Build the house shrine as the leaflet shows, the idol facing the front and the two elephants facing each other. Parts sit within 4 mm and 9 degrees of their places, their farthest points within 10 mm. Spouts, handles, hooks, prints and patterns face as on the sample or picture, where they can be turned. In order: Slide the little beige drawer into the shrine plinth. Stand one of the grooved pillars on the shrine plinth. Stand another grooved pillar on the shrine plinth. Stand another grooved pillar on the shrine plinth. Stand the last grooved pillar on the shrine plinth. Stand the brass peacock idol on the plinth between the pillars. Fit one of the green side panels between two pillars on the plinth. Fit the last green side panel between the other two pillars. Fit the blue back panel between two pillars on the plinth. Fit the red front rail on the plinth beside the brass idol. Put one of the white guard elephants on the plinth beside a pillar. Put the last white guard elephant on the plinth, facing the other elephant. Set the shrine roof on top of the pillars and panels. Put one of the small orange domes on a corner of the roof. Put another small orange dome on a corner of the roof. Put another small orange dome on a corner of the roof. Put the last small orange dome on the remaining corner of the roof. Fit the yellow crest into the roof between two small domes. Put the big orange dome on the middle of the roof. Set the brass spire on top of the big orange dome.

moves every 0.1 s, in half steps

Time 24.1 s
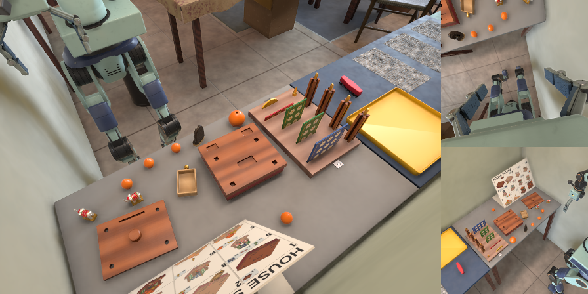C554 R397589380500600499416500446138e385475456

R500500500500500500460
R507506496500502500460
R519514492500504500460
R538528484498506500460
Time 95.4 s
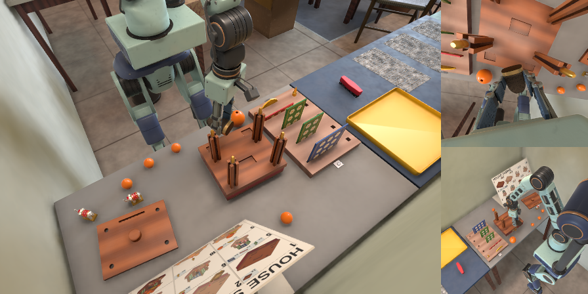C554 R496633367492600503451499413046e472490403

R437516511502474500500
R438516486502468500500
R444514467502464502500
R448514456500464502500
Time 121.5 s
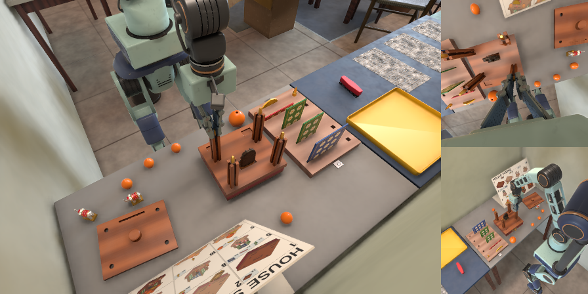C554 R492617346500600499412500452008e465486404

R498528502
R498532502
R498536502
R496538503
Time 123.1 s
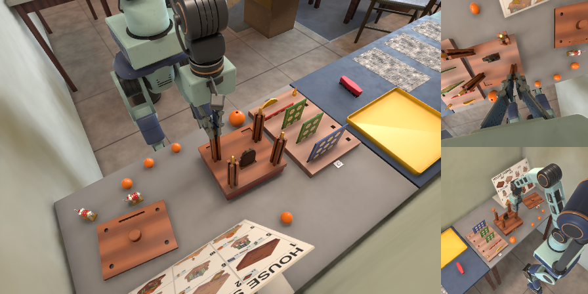C554 R492617346501600499412500453008e465486404

hold
hold
hold
hold
hold
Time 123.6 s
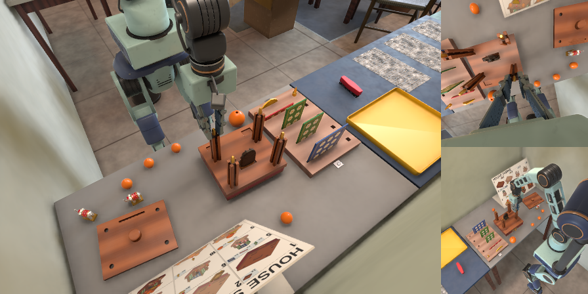C554 R492617346500600499412499453020e465486405

R500484500
R500468500
R500464500
R502466502500498500500
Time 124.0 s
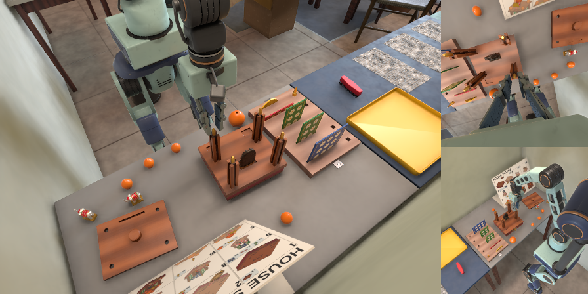C554 R492612346500600499412499453020e463484407

R512468508502490500500
R528472517502480500500
R551484530500462500500
R570494545500446500500
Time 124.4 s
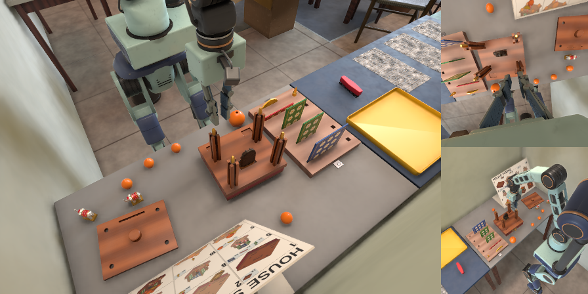C554 R498606350500600499421500439020e463483411

R584500552500436500500
R589502553500432500500
R591502557500430500500
R591500557500430500500
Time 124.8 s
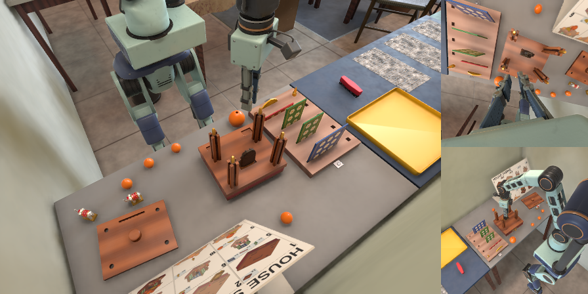C554 R518606361500600499460499408020e467484412

R591500557502432500500
R591500555502432500500
R591502557502430500500
R587508556500432500500
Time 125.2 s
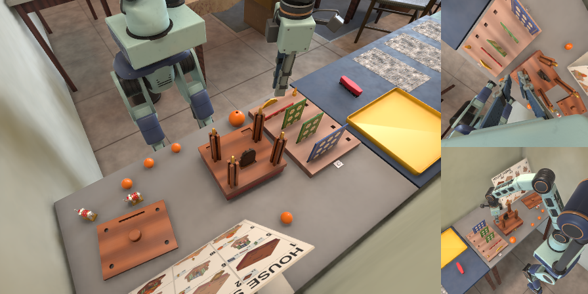C554 R537606373500600500511500401020e475487411

R582524551500438498500
R570542545502446498500
R549558531502462498500
R533568520500476498500
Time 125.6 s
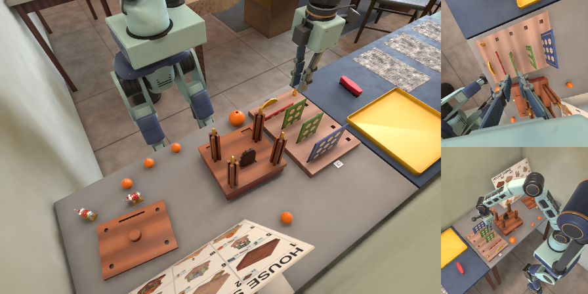C554 R552612382500600500547500412020e485494407

R514562509500488498500
R505548503
R500530500
R500518500500500500500
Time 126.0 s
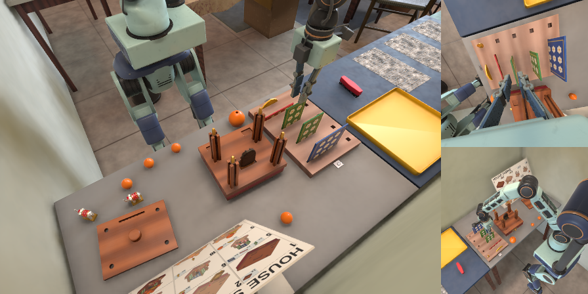C554 R555624384500600500554500416020e490499405

hold
hold
hold
hold
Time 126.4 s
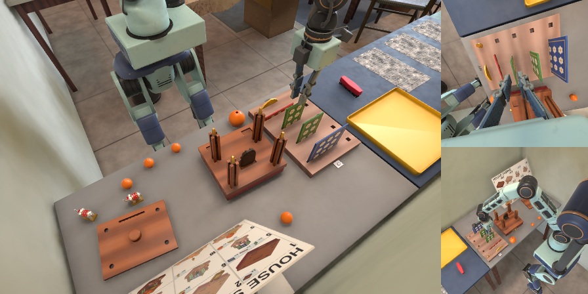C554 R555626384500600500554500416020e491499405

R500512500
R500526500500502498500
R500538500
R500542500
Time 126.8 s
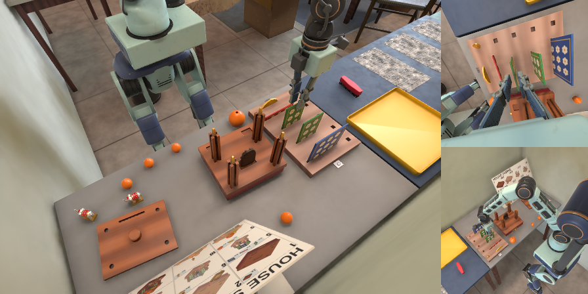C554 R555632384501600500553499415020e492501404

R500536500
R500528500
R502518500
R500512500
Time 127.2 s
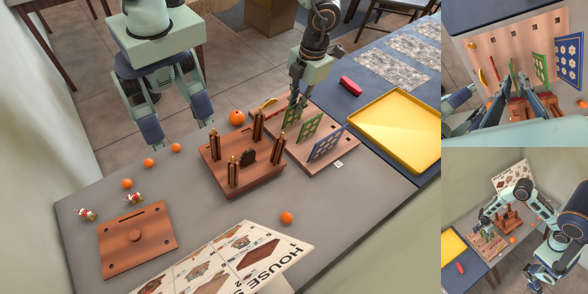C554 R555638384501600500553499415020e495505402

R500506500
hold
hold
R500500500500500500481
hold
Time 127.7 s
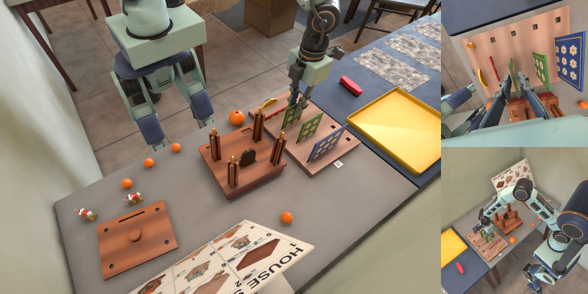C554 R555638384501600500553499415020e496505402

hold
hold
hold
hold
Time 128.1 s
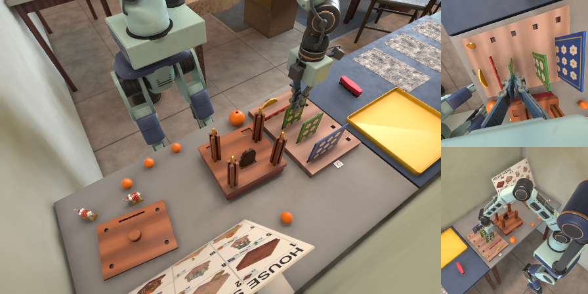C554 R555638384501600500553499415004e496505402

hold
hold
hold
hold
R500484500
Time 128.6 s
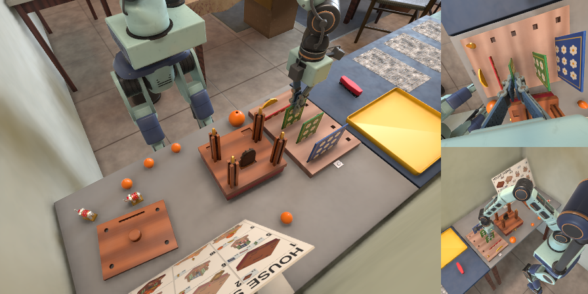C554 R555638384501600500553499415003e496505402

R500470500
R500464500
R500466500
R497458496500504500500
